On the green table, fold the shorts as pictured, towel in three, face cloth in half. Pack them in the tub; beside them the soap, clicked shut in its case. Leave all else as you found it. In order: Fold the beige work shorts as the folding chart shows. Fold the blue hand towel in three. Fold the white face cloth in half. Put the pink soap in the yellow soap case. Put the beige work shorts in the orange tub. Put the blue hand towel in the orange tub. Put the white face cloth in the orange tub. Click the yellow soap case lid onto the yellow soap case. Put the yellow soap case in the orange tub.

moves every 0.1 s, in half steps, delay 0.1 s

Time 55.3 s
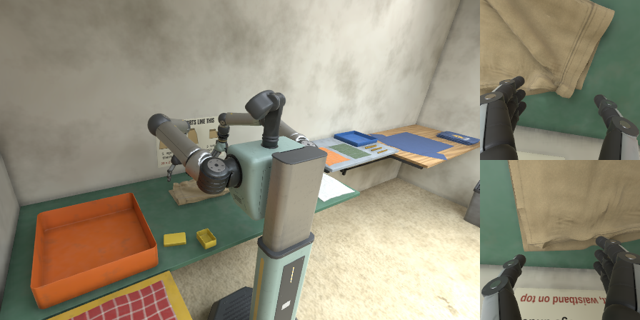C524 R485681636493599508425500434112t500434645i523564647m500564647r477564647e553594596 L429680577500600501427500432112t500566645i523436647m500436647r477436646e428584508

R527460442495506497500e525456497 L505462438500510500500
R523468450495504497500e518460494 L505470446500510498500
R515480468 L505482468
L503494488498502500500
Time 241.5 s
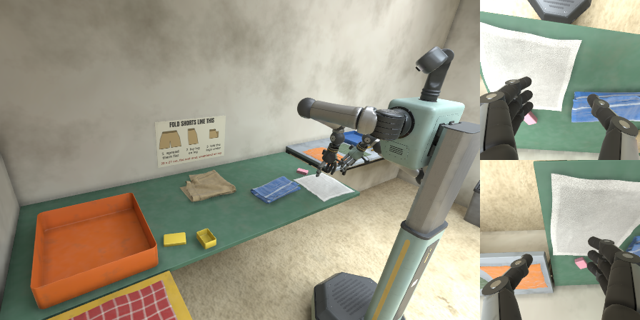C524 R692668623478593530419500441089t500446645i523553647m500553647r477553647e770649557 L645668593491599511420500441089t500554645i523447647m500448647r477448647e591565553

B495473500
B496483500
B498493500
hold
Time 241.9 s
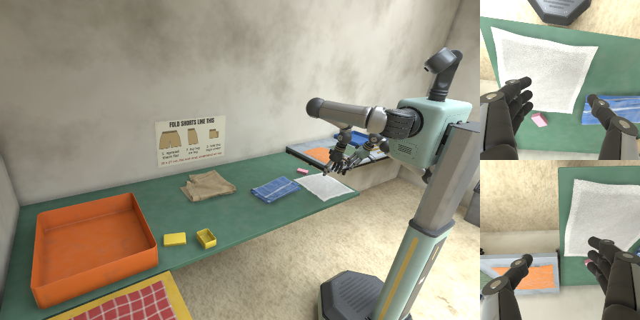C524 R701668627478593530419500441089t500446645i523553647m500553647r477553647e782649562 L655668597491599511420500441089t500554645i523447647m500448647r477448647e603565557

hold
hold
hold
hold
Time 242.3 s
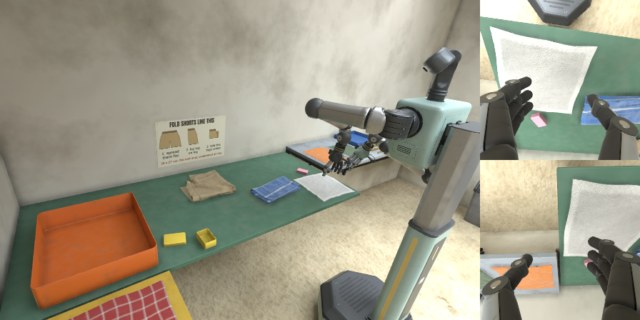C524 R700668626478593530419500441089t500446645i523553647m500553647r477553647e782649562 L653668597492599512420500441089t500554645i523447647m500448647r477448647e603565557

hold
hold
hold
hold
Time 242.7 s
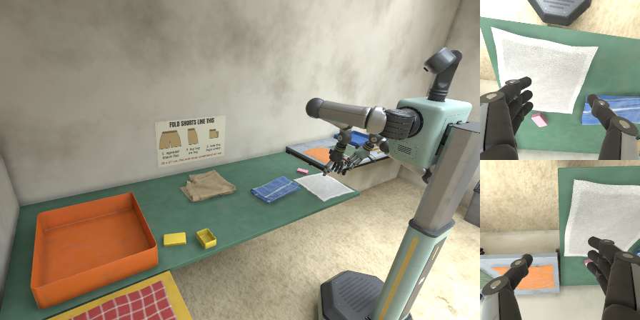C524 R701668626478593530419500441089t500446645i523553647m500553647r477553647e782649562 L654668597492599511420500441089t500554645i523447647m500448647r477448647e603565557

hold
L496500499500508500500t500498500m500501500
L490500498498518500500i500501500m500502500r500501500
L486500499498524500500t500497500m500501500r500500499
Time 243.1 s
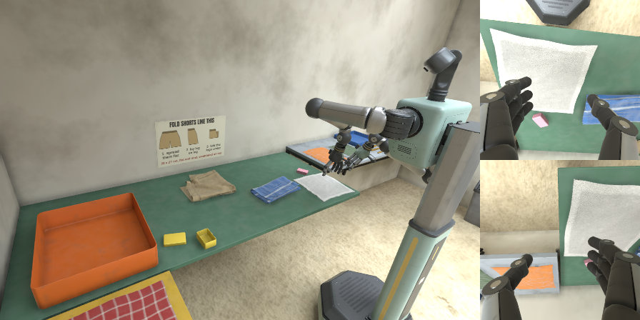C524 R701668626478593530419500441089t500446645i523553647m500553647r477553647e782649562 L653668597492599512417500444088t500554645i523447647m500448646r477448647e603565557

L484502499498526498500t500492500i500503500m500503500r500503500
L482502498498528498500t500498500r500502500
L482502500498532500500i500501500
L481504502498534500500t500492500i500505500m500506500r500506500
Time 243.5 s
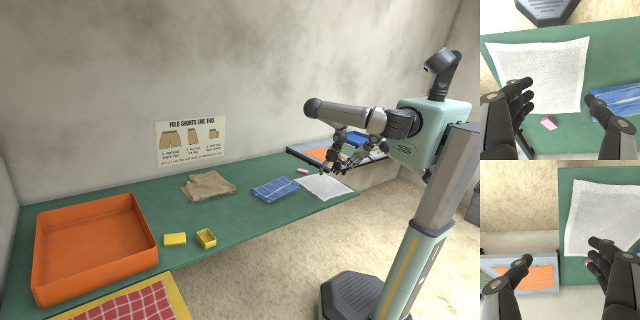C524 R701668626478593530419500441089t500446645i523553647m500553647r477553647e782649562 L650669597496599511407500462081t500549645i523449647m500450646r477450647e599565553

L481506502496534499500t500501500i500503500m500503500r500503500
L484506501496530499500t500500499i500501500r500501500
L488504499498524500500t500494500i500504500m500505500r500504500e495492495
L490502500500520500500t500502500i500501500m500501500r500501500
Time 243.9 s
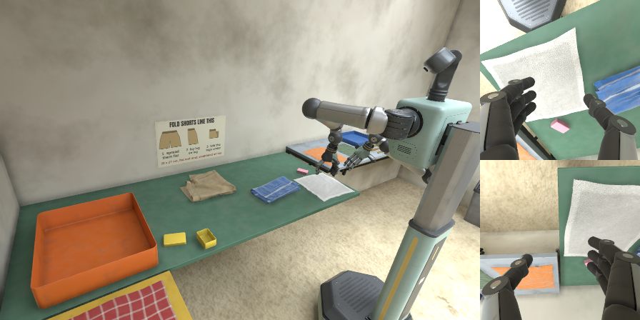C524 R701668626478593530419500441089t500446645i523553647m500553647r477553647e782649562 L646670598499600510401500485077t500548645i523452647m500454646r477453647e597564550

L490502500498520500500t500499500i500503500m500501500r500503500
L492504500498522500500t500497500i500503500m500502500r500503500
L490506500498522500500t500501500i500501500m500499500r500501500
L490506500498520500500t500498500i500502500m500502500r500502500
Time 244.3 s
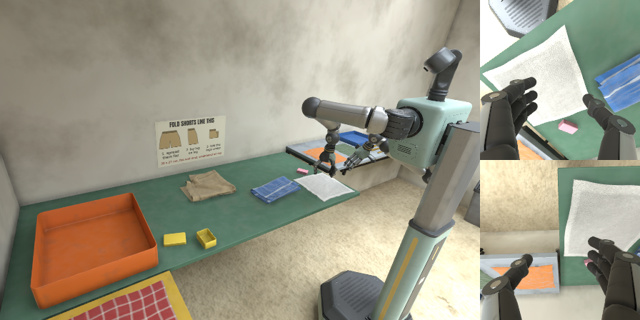C524 R701668626478593530419500441089t500446645i523553647m500553647r477553647e782649562 L644671598501600509400501502072t500546645i523455647m500456646r477456647e596563549

L490506500498520500500m500501500r500501500
L489506502498522502500t500497500m500502500
L489506502498522502500t500499500m500500501
L491506502500522500500m500499500
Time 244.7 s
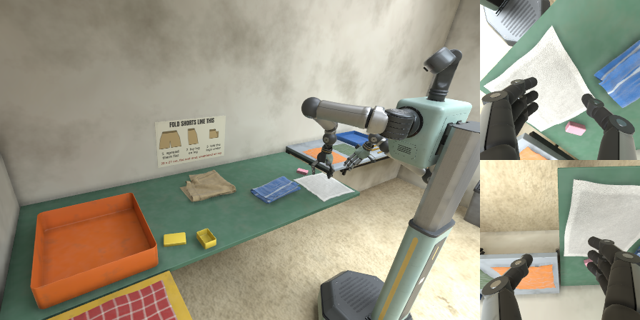C524 R701668626478593530419500441089t500446645i523553647m500553647r477553647e782649562 L641673599502600507402501517070t500545645i523456647m500457646r477457647e596563548

L492506500500520500500t500499500i500502500m500501500r500501500
L490506500498520500500t500498500i500501500
L491508502498520500500t500494500i500503500m500504500r500503500
L491508502498520502500t500500499i500501500m500501500r500501500
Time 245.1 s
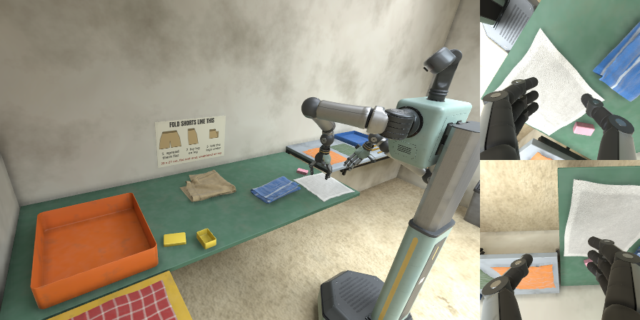C524 R701668626478593530419500441089t500446645i523553647m500553647r477553647e782649562 L638674599503600505405501533068t500544645i523457647m500458647r477457647e596563548

L492508500498522502500t500499500i500501500m500501500r500501500
L492506500498520500500t500501500i500501500r500501500e505496505
L492508500498520500500e505496507
L491508502500520502500e508496510
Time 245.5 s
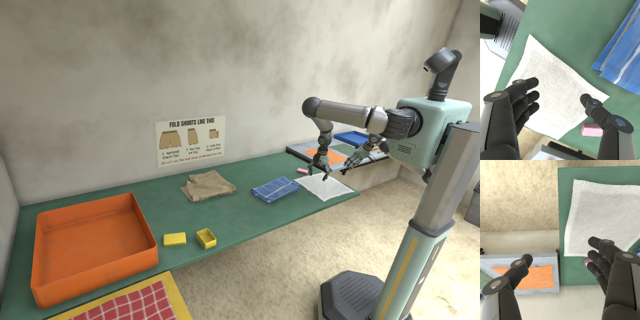C524 R701668626478593530419500441089t500446645i523553647m500553647r477553647e782649562 L636676600504600503412502547066t500542645i523458647m500459647r477458647e596563549

L493508503500520502500t500499500i500502500m500501500r500502500e506498509
L491512504498526502500t500497500m500502500
L487516503496532501500t500499500m500501500r500501500
L487518503498532502500t500497500m500502500r500501500e505518507
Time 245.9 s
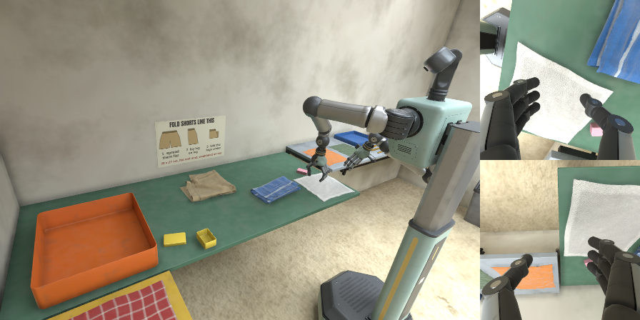C524 R701668626478593530419500441089t500446645i523553647m500553647r477553647e782649562 L634679601503600501422501562064t500541645i523460647m500460647r477460647e598562551

Re494504501 L489518506498530502500t500493500i500504500m500504500r500504500e502524502
L489516504498528502500t500499500i500501500m500501500r500501500e505520505
L491514502498526502500t500496500i500503500m500503500r500503500e510508512
L491514502498522502500t500502500i500501500m500499500r500500499
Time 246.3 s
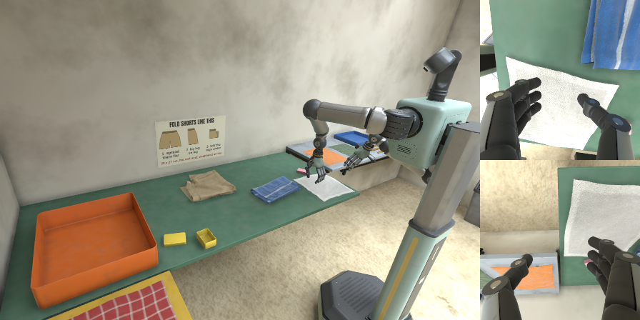C524 R701668626478593530419500441089t500446645i523553647m500553647r477553647e782649562 L631683602502600499438502578058t500538645i523462647m500462647r477462647e599566552

L493512503500518502500i500501500m500499500r500500499
L498506502500512500500i500499500m500499500r500499500
hold
hold
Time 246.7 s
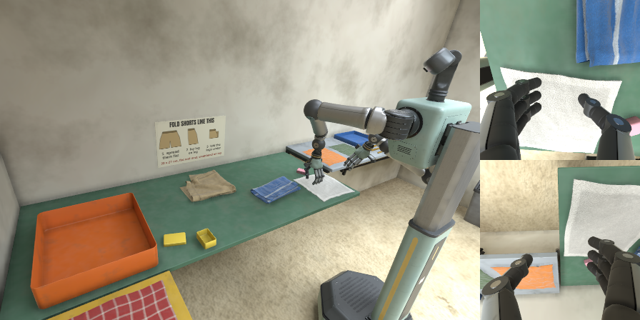C524 R701668626478593530419500441089t500446645i523553647m500553647r477553647e782650562 L630686602502600498447503585060t500539645i523462647m500462647r477462646e600567554

hold
R498498500
R489498504504496501500
R478496509508492502500
R464492515511488504500
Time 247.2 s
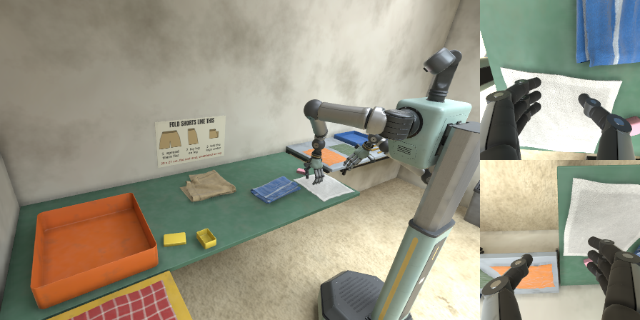C524 R700668627477592531420501440089t500446645i523553647m500553647r477553647e782650563 L630685602502600498447503585060t500539645i523462647m500462647r477461647e600567554

R451490518515484505500
R440490520517480506500
R430488522519476508500
R421486518521472509500
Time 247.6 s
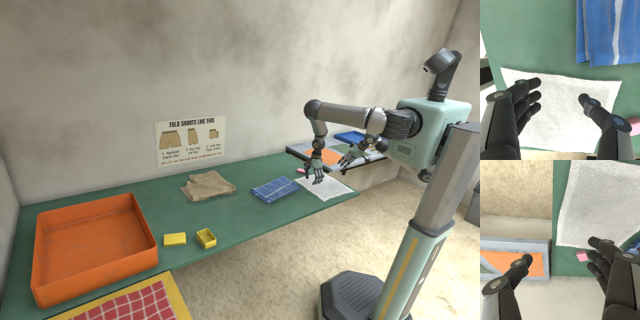C524 R689666631471588537427505431089t500446645i523553647m500553647r477553647e780649571 L630685602501600498447503585060t500539645i523462647m500462647r477461647e600567554

R411486514523468509500
R408490509523464509500e479484567
R405494502523460509500e478478575
R411500497519456508500e478476575
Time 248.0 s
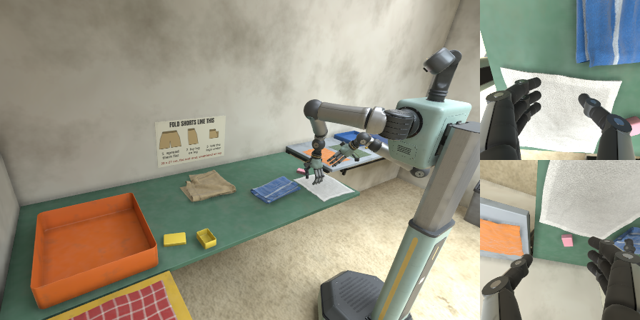C524 R670664635456579543444514418090t500446645i523553647m500553647r477553647e776647584 L630685602502600498447503585060t500539645i523462647m500462647r477461647e601566554

R416508490515454505500e474474574
R428514484512452503500e473468578
R443524482507452497500e475460580
R459530479504452493500e475452580
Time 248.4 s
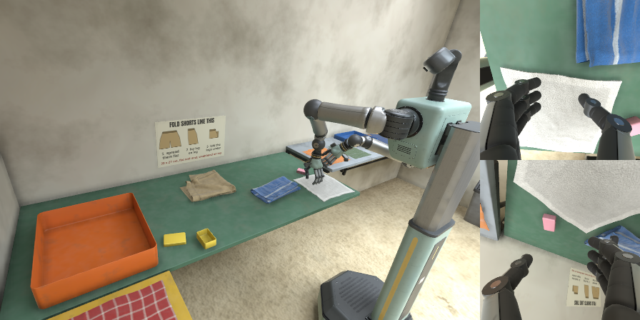C524 R651665633441573535473523406090t500446645i523553647m500553647r477553647e771641602 L630686602501600498447503585060t500539645i523462647m500462647r477461647e601566554

R474532478500454490500e473444580
R485530472497456487500e469440577
R491524465493460486500e464436572
R497516458493464484500e461434565
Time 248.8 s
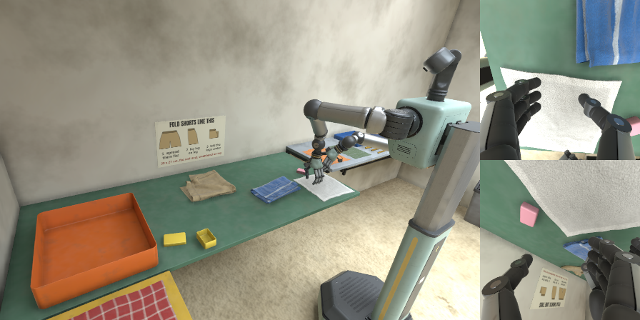C524 R644672628438577515508525404090t500446645i523553647m500553647r477553647e766629619 L630686602501600498447503585060t500539645i523462647m500462647r477461647e600566554

R500512451493466484500e456430560
R503510447496468483500e454430553
R512512452498470481500e453428547
R524514462498474479500e457428540
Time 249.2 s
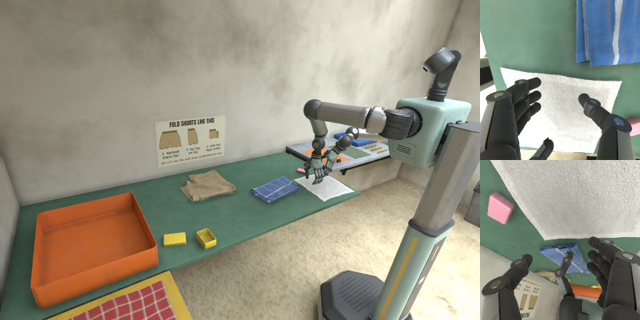C524 R644676618446584496535518408090t500446645i523553647m500553647r477553647e758615632 L630686602501600498447503585060t500539645i523462647m500462647r477461647e600566554

R536518477499480477500e460426534
R547520492501484476500e465428529
R556518508503486474500e470428526
R561516519503490474500e473430523
